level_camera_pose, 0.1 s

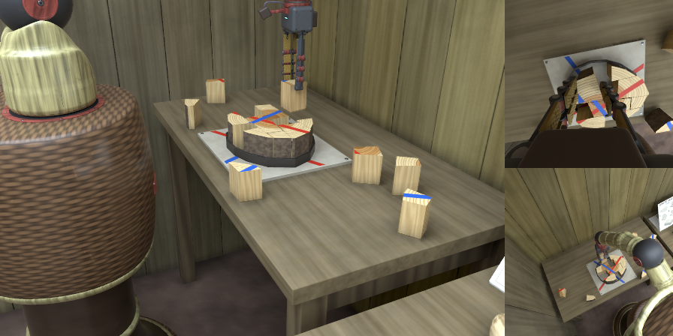R 103 329 1165, 0 100 -1, 26 -1 -97, 43. Base. Camera 497, -1 44 90, 100 1 0
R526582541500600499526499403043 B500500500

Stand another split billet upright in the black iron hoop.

R526587541500600499527499404038
